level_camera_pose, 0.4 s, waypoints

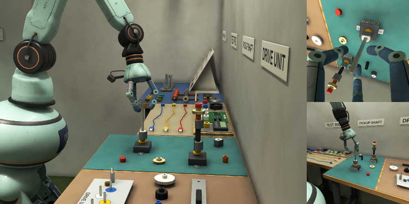R -41 274 1231, 15 94 -30, 55 17 81, 43, tips 0 -30 147, 25 14 146, -26 14 147. Base. Camera 1230, 0 20 98, 100 0 0
R490568558515594470555517581043t500500500i500500500m500500500 B500500500

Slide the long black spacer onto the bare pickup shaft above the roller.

R492555557501600497554502584043t500499500
